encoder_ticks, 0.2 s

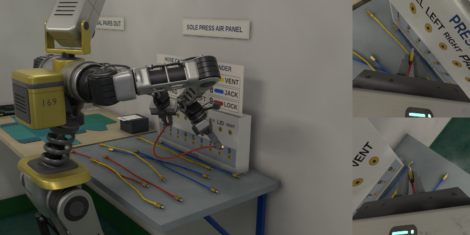R joints 100 29 -124 99 -118 77 -59, 522 -217 134, 41 -41 -81, -69 -73 3, 15. L joints 80 21 -93 92 -133 93 -71, 536 107 150, 48 30 -83, 58 -81 4, 15. Torso joints 455. Base. Camera -528 -1244 617, 61 75 -25, 77 -63 1
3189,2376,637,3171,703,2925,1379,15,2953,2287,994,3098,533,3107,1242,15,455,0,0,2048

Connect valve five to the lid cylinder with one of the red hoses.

3214,2381,640,3216,680,2896,1318,0,2947,2289,975,3121,514,3050,1187,0,455,0,0,2048
